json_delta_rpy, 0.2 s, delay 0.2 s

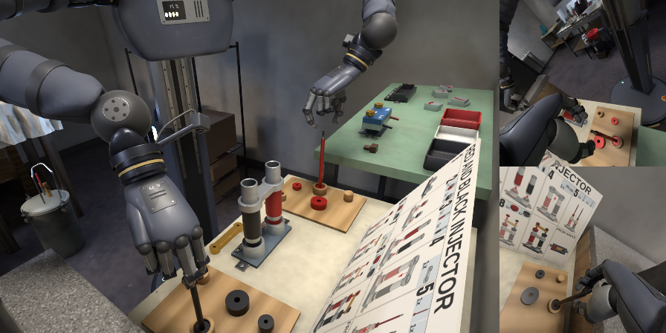R 578 -200 164, 0 0 -100, 100 8 0, 14, tips 15 32 124, 24 61 126, 6 61 126, -10 40 66, -22 39 60. L 367 239 223, 0 0 -100, 34 94 0, 40, tips 15 -19 124, 23 -74 125, 6 -74 125, -10 -40 66, -22 -39 60. Base. Camera 883 -253 475, -78 41 -47, 49 87 -6

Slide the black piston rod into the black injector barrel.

{"right": {"grip": 0.01, "thumb": {"thumb_x": 0.1, "thumb_y": 2.5, "thumb_z": 0.0}, "index": {"index_x": 0.0, "index_y": -1.0, "index_z": 0.7}, "middle": {"middle_x": 0.0, "middle_y": -1.4, "middle_z": 0.3}}}
